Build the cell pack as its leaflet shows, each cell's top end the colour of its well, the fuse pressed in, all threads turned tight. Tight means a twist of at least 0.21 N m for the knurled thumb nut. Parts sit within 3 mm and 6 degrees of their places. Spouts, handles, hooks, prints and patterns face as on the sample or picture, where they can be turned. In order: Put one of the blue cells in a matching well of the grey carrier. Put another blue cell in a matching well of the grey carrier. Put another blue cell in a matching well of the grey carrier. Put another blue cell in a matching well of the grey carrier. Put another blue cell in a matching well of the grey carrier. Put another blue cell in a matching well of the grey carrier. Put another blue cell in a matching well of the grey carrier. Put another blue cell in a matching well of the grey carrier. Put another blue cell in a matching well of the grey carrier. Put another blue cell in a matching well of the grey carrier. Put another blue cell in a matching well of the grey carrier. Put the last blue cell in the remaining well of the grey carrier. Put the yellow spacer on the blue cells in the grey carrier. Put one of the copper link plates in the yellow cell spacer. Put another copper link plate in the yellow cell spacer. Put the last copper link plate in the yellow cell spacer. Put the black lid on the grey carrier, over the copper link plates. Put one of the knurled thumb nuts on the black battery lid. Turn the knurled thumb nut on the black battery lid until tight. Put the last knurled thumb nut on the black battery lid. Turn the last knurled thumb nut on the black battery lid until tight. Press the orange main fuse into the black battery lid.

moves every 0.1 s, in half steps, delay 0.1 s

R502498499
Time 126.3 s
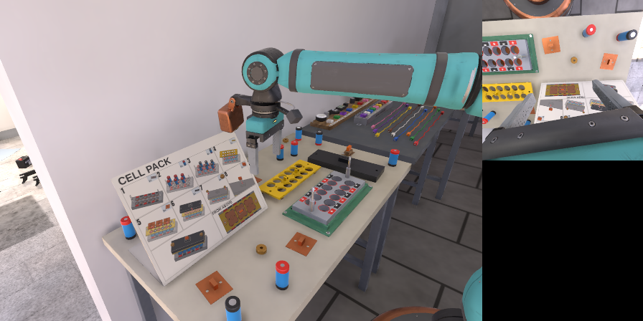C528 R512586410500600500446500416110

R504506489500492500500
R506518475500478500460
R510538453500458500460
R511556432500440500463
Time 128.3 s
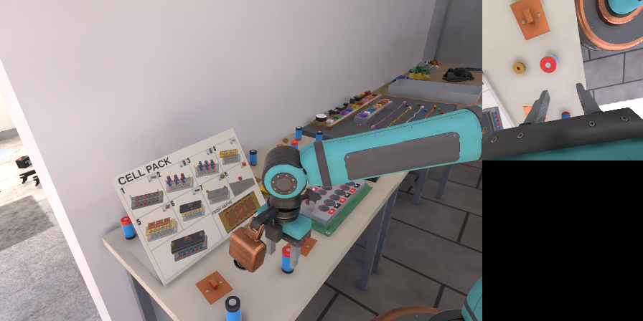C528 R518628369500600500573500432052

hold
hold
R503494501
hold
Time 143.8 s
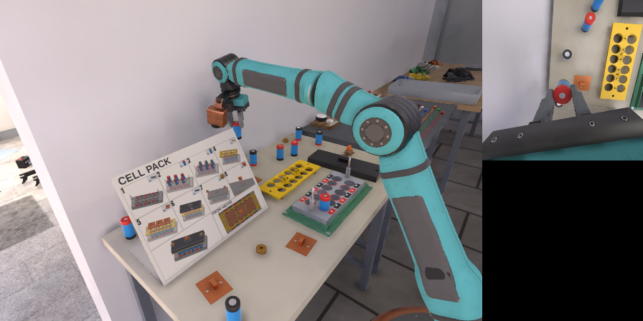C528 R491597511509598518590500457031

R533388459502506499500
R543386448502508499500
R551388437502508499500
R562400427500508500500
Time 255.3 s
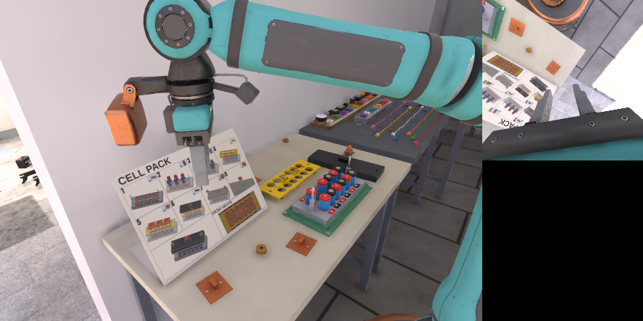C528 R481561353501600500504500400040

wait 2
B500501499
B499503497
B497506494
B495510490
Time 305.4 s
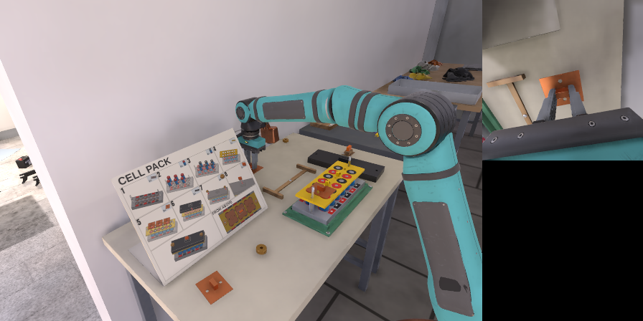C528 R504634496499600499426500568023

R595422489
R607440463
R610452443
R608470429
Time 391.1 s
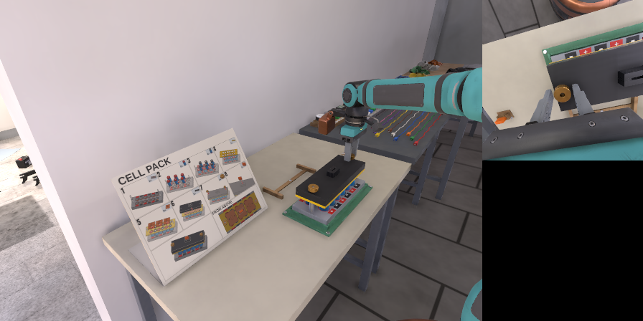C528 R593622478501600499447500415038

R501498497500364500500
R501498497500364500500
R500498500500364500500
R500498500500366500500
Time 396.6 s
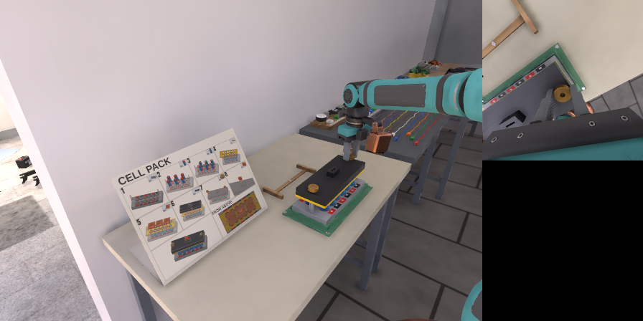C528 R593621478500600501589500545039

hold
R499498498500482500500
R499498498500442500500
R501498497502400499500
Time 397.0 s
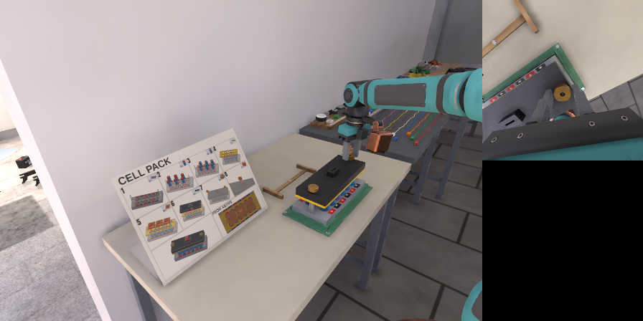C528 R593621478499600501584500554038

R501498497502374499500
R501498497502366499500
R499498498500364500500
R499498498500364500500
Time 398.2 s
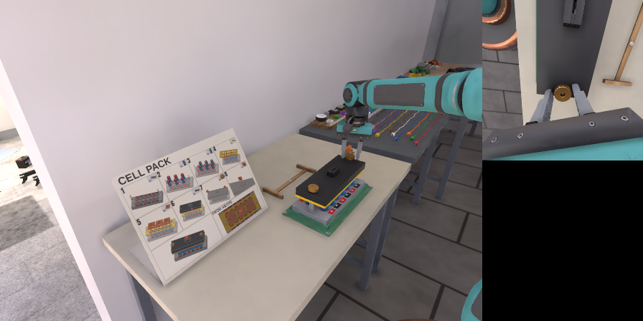C528 R593621478500600499404500529038

R501498497501364502500
R501498497500364500500
R501498497500364500500
R499498498500364500500
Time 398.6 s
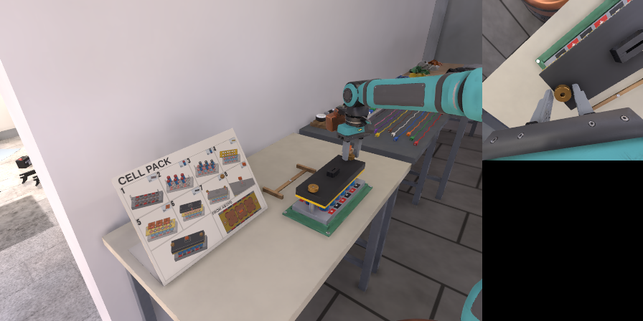C528 R593621478500600499413500451038

R500498500500364500500
R499498498500364500500
R501496497500364500500
R501496497500364500500
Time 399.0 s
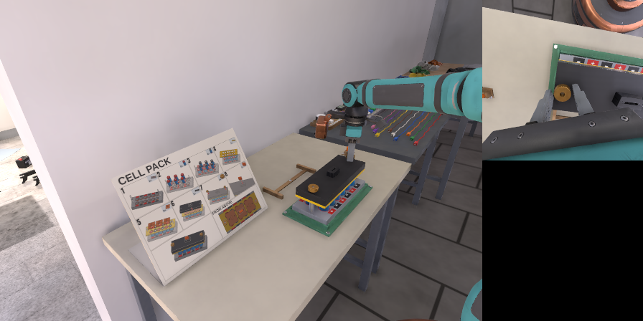C528 R593621478501600499474500403038

R502498499500364500500
R502498499498364501500
R501498497498364501500
R501498497500380500500
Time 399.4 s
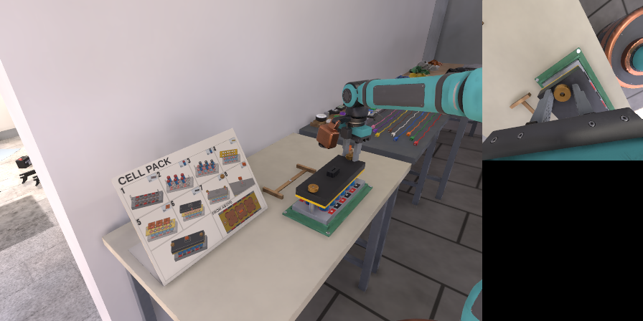C528 R593621478501600500552499415038

R499498498500416500500
R499498498500454500500
R499498498500482500500
hold
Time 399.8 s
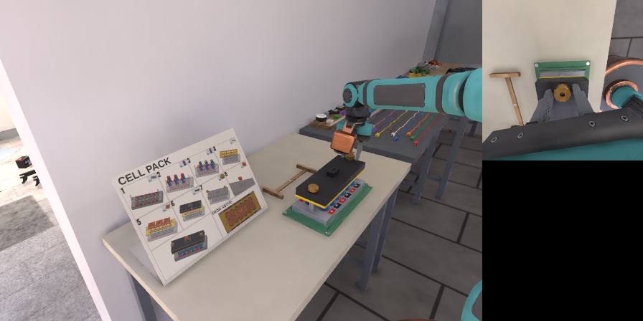C528 R593622478501600500586500449038

hold
R501496497500500500462
hold
hold
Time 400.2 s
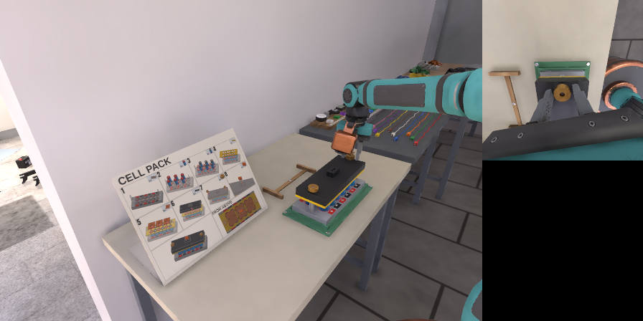C528 R593621478501600500586500450028

hold
R501498497500518500500
R501498497500558500500
R501498497500600500500
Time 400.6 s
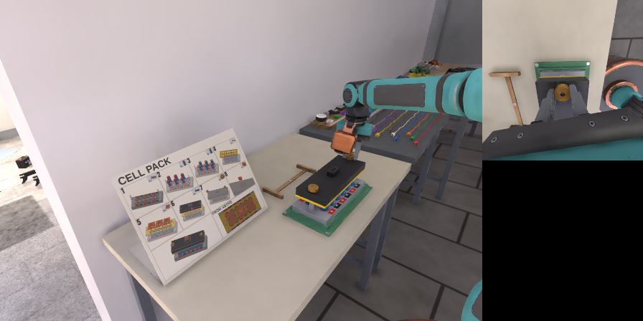C528 R593621478501600500584500445027

R501498497500628500500
R501498497500636500500
R501498497500638500500
R501498497500638500500
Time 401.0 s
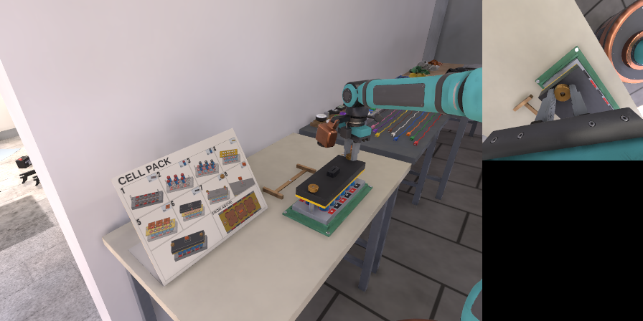C528 R593621478501600500517500401027

R501498497500638500500
R501498497500638500500
R501496497500638500500
R501496497500638500500
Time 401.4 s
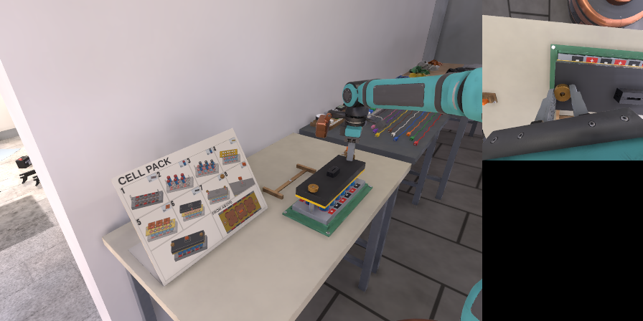C528 R593621478500600499440500420027

R501496497500638500500
R501496497500636500500
R501496497500636500500
R499496498500636500500
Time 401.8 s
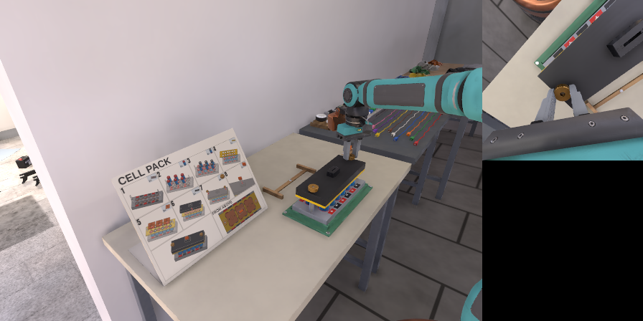C528 R593622478500600499401500488027

R499496498500638500500
R499496498500638500500
R499496498500638500500
R499496498500638500500
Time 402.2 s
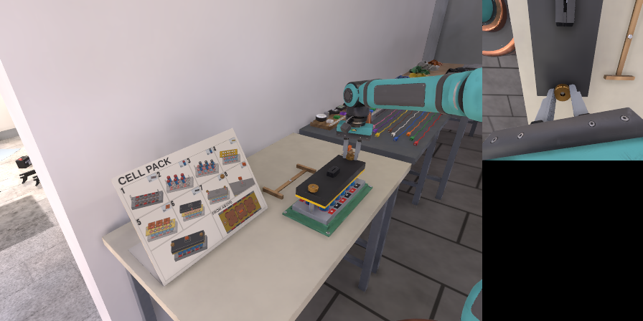C528 R593622478499600500417500556027

R499496498500638500500
R499496498500638500500
R499496498500636500500
R499496498500636500500
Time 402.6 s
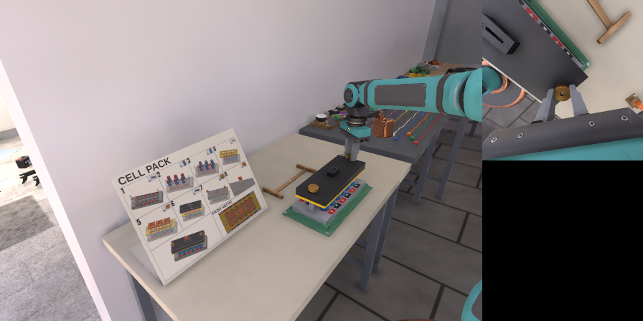C528 R593622478499600500494500600027

R499496498500636500500
R499496498500638500500
R499496498500638500500
R499496498500622500500
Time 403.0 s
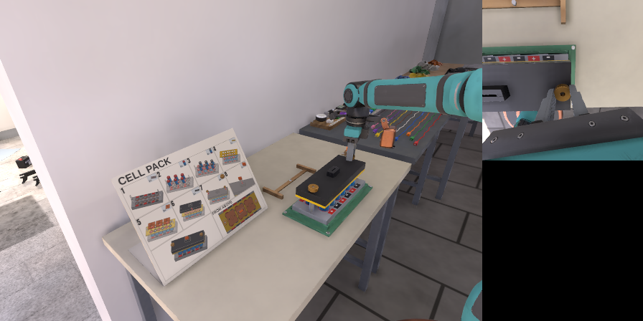C528 R593622478500600501560500580027

R499496498500580500500
hold
hold
hold
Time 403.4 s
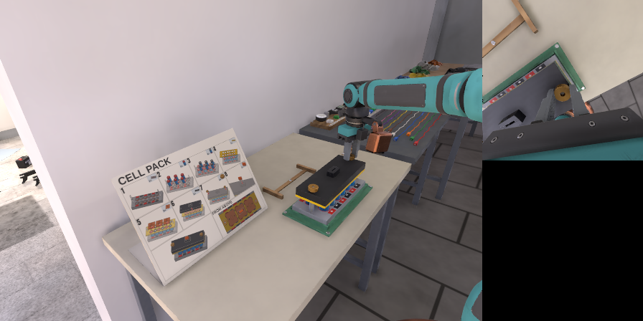C528 R593622478500600501589500545027

hold
R499496498500500500511
hold
hold
hold
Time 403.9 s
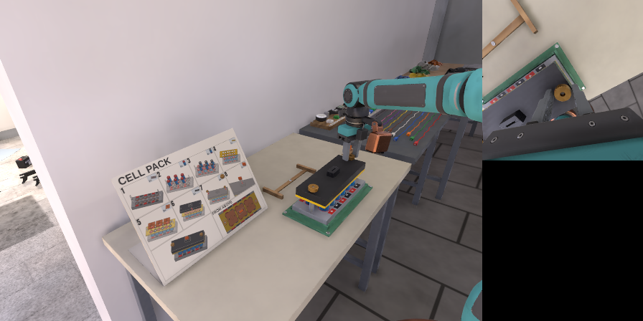C528 R593621478500600501589500545038

R501498497500482500500
R501498497500442500500
R501498497500400500500
R499496498500374500500
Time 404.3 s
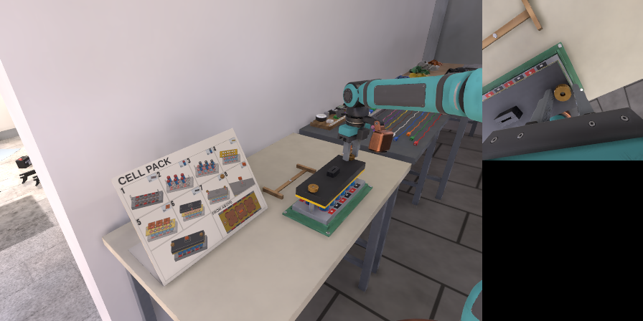C528 R593622478500600500574500567038

R499496498500366500500
R499498498500366500500
R501498497501366502500
R501498497501366502500
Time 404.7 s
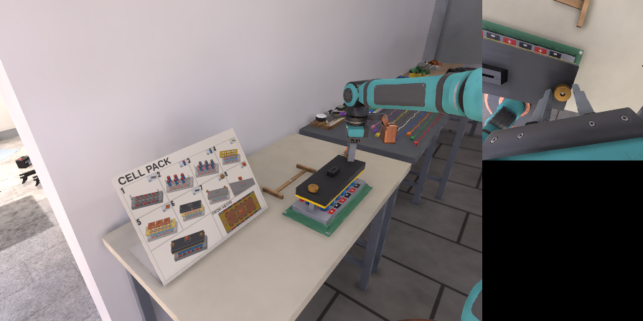C528 R593621478499600500514500599038

R501498497503364501500
R501498497502362499500
R501498497502360499500
R501496497500360500500
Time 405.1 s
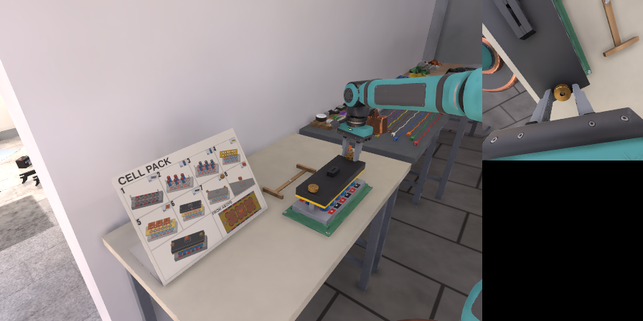C528 R593621478499600499431500572038

R501496497500358500500
R501498497500358500500
R499498498501358502500
R499498498501360502500
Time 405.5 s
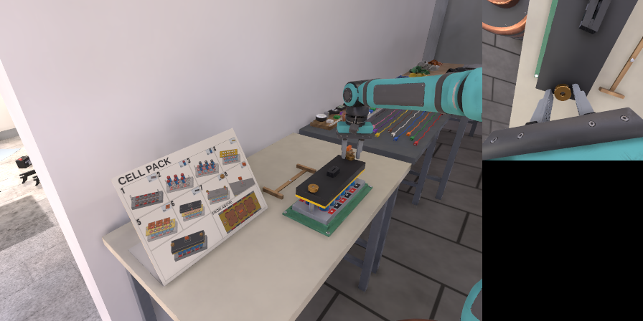C528 R593621478500600499400500497038

R499498498501360502500
R501498497500358500500
R501498497500358500500
R501496497500358500500
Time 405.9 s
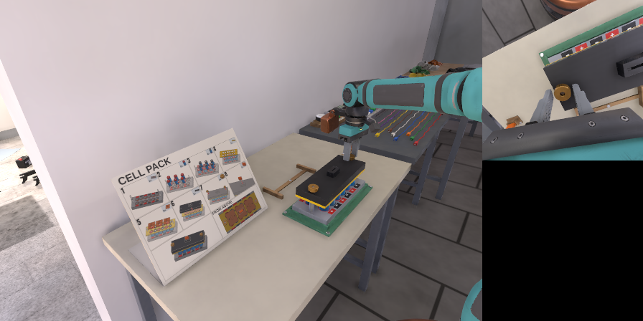C528 R593622478501600499435500424038

R501496497500358500500
R501496497500358500500
R501498497500358500500
R499498498500360500500
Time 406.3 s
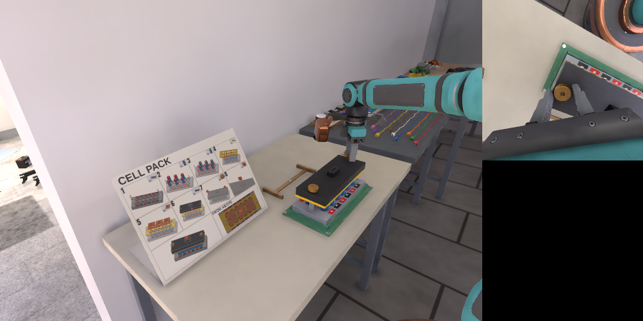C528 R593621478501600500514500401038

R499498498500360500500
R499498498500358500500
R502498499500362500500
R502498499500394500500
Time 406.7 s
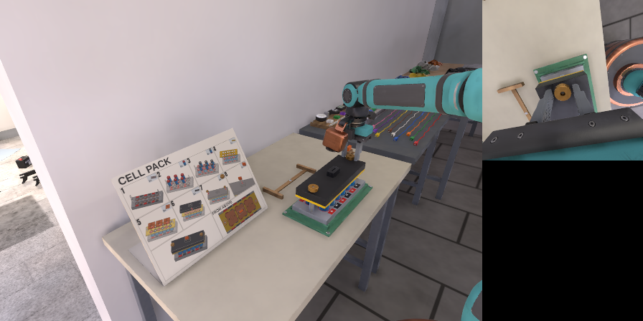C528 R593621478501600501582500443038

R501498497500436500462
R499498498499472498500
hold
hold
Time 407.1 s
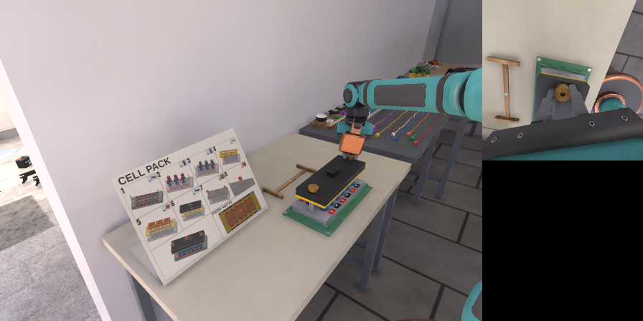C528 R593621478501600501595500470027

R499496498500506500500
R501496497500540500500
R501496497500582500500
R501496497500616500500
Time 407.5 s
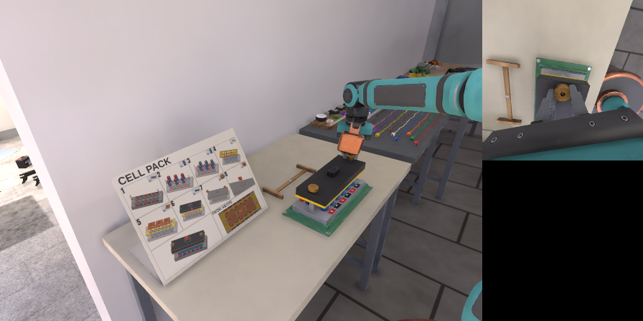C528 R593621478501600501591500459027

R501496497500630500500
R499496498500632500500
R499496498500634500500
R499496498500634500500
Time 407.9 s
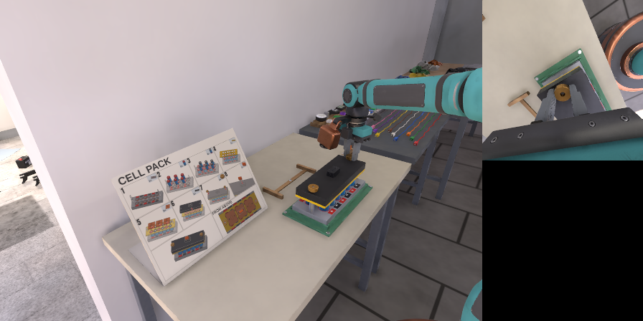C528 R593622478501600500539500408027

R499496498500634500500
R499496498500632500500
R499496498500632500500
R499496498500632500500
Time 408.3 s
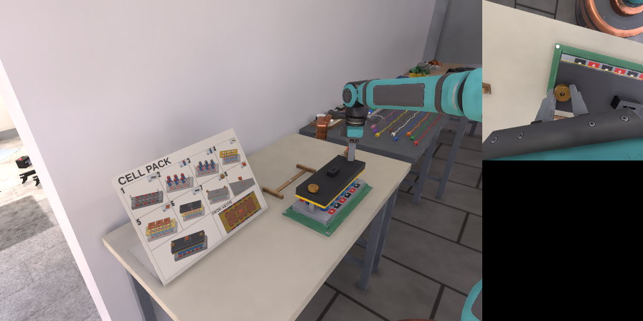C528 R593622478501600499453500412027

R499496498500632500500
R499496498500632500500
R499496498500634500500
R499496498500634500500
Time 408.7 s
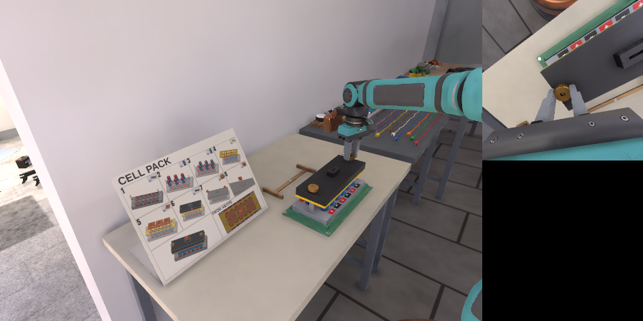C528 R593622478500600499405500470027

R499496498500634500500
R499496498500632500500
R499496498500632500500
R499496498500632500500
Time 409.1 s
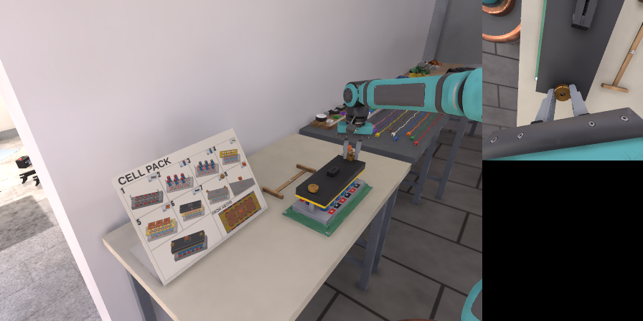C528 R593622478499600499411500547027

R499496498500634500500
R499496498500634500500
R499496498500634500500
R499496498500632500500
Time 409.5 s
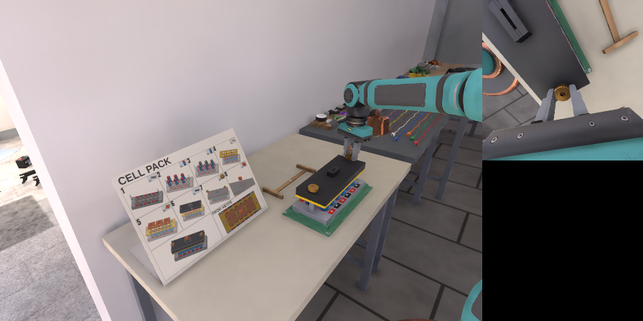C528 R593622478499600500462500592027

R499496498500632500500
R499496498500632500500
R499496498500632500500
R499496498500632500500
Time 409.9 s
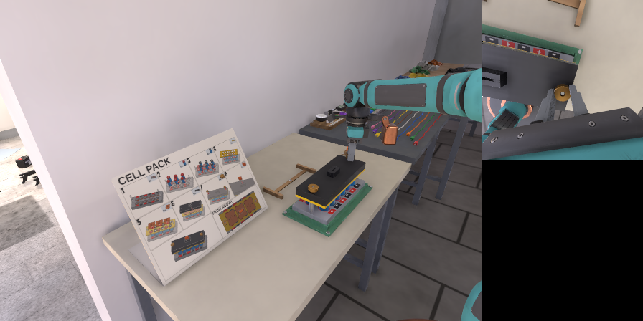C528 R593622478499600501538500593027

R501494497500628500500
R501494497500594500500
R499494498500552500500
hold
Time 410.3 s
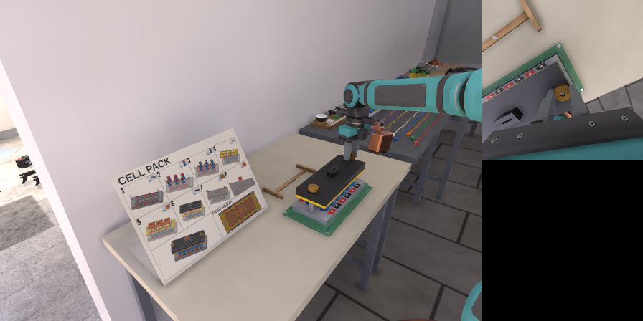C528 R593622478500600501588500547027

hold
hold
R499494498500500500511
hold
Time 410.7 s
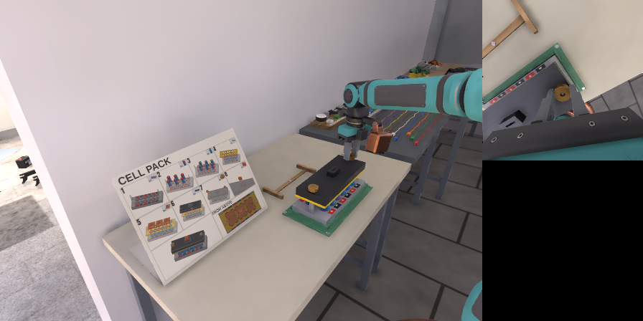C528 R593622478500600501589500545027

hold
R501498497
R501500497500494500500
R501498497500460500500
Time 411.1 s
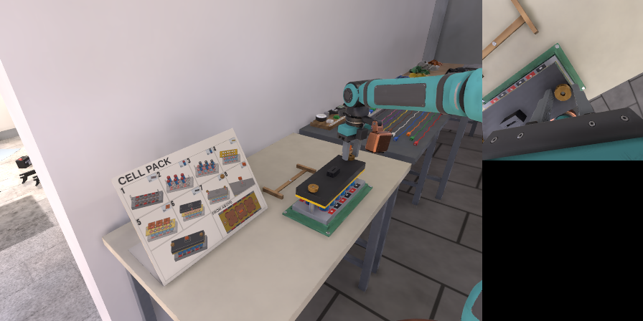C528 R593621478500600501589500545038

R501498497500418500500
R499498498500386500500
R499498498500372500500
R499498498502370499500
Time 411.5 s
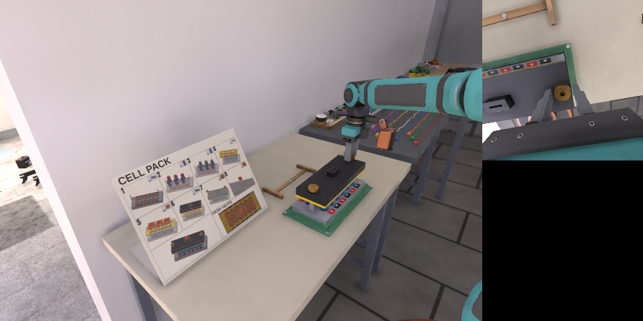C528 R593621478499600500559500580038

R501498497502368499500
R501498497502368499500
R501496497500368500500
R501496497500368500500
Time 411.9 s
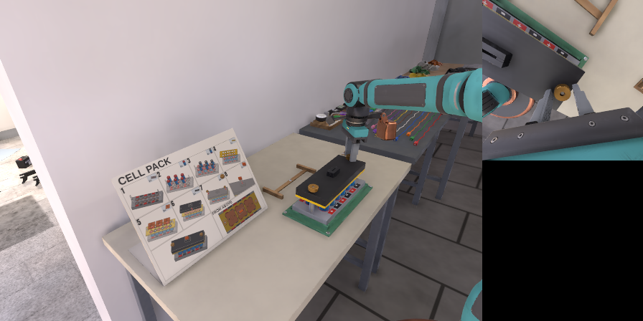C528 R593621478499600500486500599038

R500498496500370500500
R500498496500370500500
R501498497500370500500
R501498497501368502500
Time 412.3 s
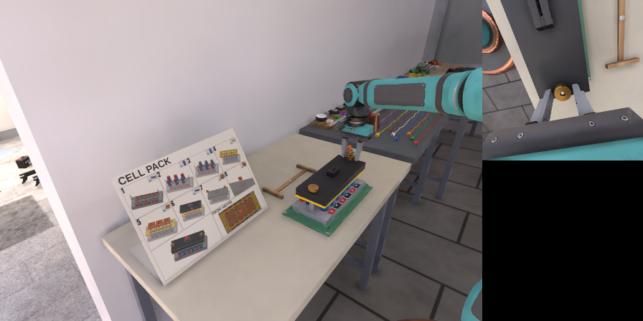C528 R593621478500600499415500553038

R501498497501368502500
R499498498501368502500
R499496498500368500500
R499498498500368500500
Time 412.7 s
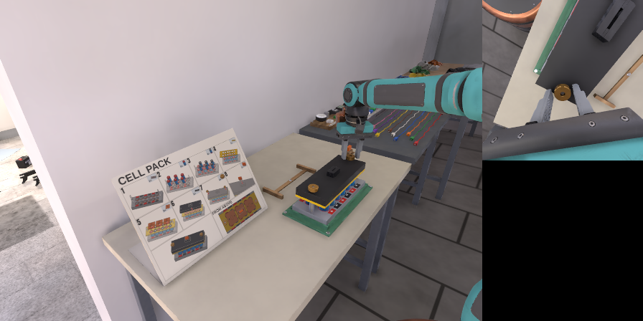C528 R593621478500600499402500478038

R501498497500370500500
R501498497501370502500
R501496497501370502500
R501496497501368502500
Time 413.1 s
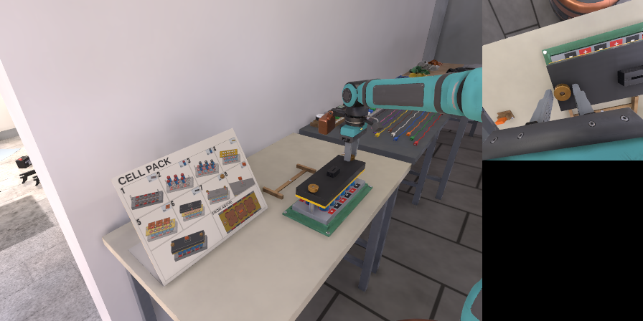C528 R593621478501600499446500416038

R501498497500368500500
R501498497500368500500
R500498500500374500500
R500498500500404500500
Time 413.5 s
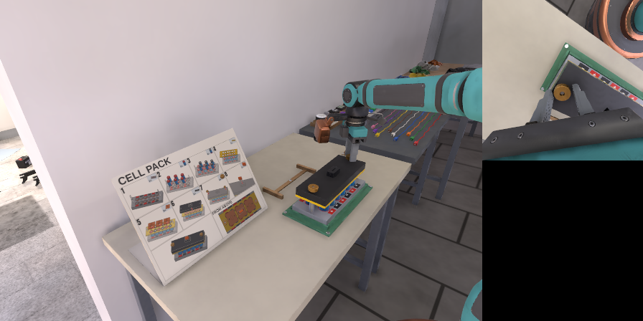C528 R593621478501600500511500401038

R499498498500440500500
R501498497500474500500
R501496497500490500500
hold
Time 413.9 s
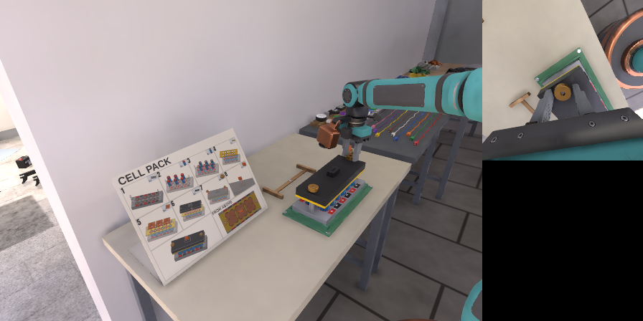C528 R593621478501600500546500411038

R499498498500500500462
hold
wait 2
R501498497500506500500
R501498497500542500500
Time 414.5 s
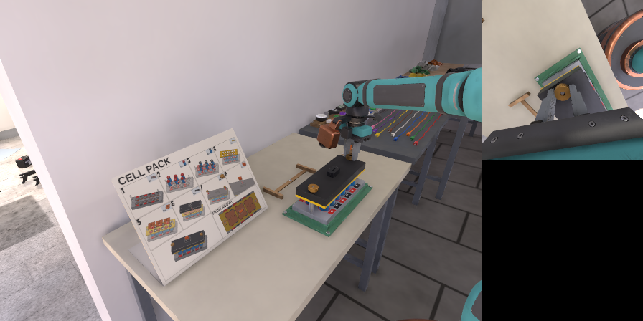C528 R593621478501600500546500411027

R501498497500584500500
R501498497500620500500
R499498498500632500500
R499498498500636500500
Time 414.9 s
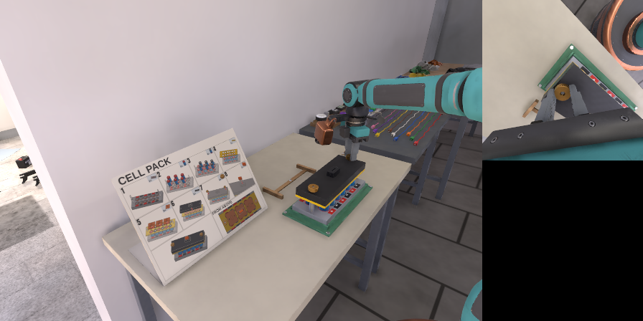C528 R593621478501600500499500400027

R499498498500638500500
R499498498500638500500
R499498498500638500500
R499498498500636500500
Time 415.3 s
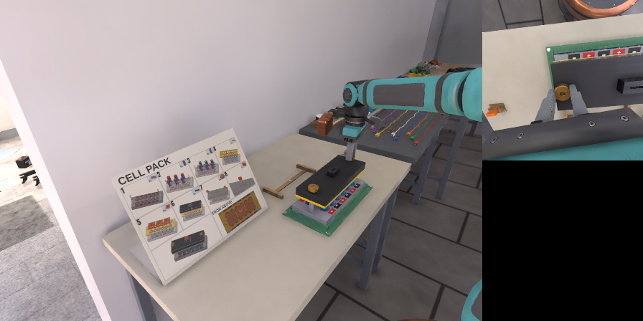C528 R593621478500600499434500425027

R499498498500636500500
R499498498500636500500
R499498498500638500500
R499498498500638500500
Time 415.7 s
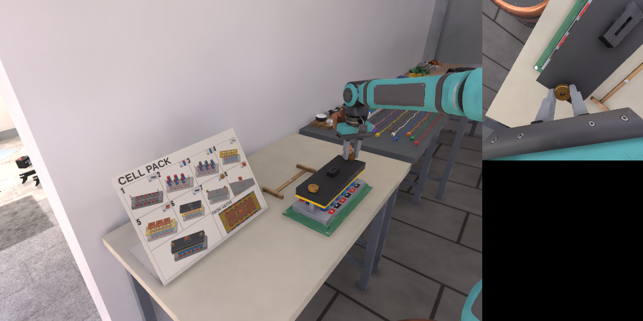C528 R593621478500600499400500506027

R499498498500638500500
R499498498500638500500
R499498498500636500500
R499498498500620500500
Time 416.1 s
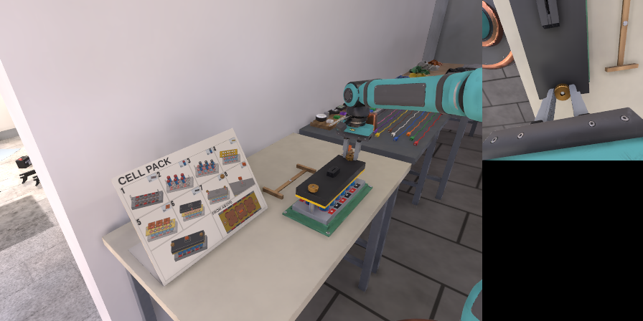C528 R593621478499600500436500577027

R499498498500602500500
R499498498500588500500
R499496498500582500500
R499496498500560500500
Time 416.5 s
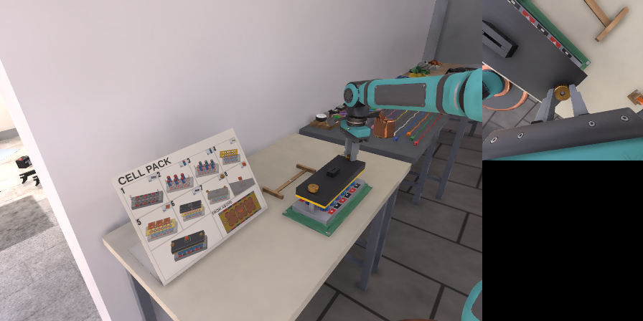C528 R593621478499600500485500599027

hold
hold
hold
hold
